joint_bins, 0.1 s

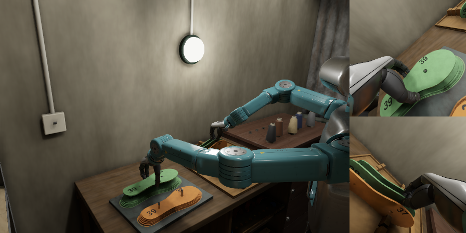R joints 114 18 -120 87 54 -71 99, 647 -136 93, 17 -13 -98, 93 -30 21, 1, tips 15 38 125, 24 55 126, 7 55 126. L joints 96 42 -93 55 93 -47 -1, 694 342 67, 0 -2 -100, -97 24 0, 59, tips 16 -10 124, 23 -86 125, 6 -82 125. Torso joints 264. Base. Camera 115 996 614, 55 -78 -30, -81 -58 0

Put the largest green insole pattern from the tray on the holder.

128 128 128 128 128 128 128 0 129 132 126 128 128 128 128 128 128 128 128 128 128 128 128 128 119 128 128 128 128 128 128 128 128 128 128 128 128 128
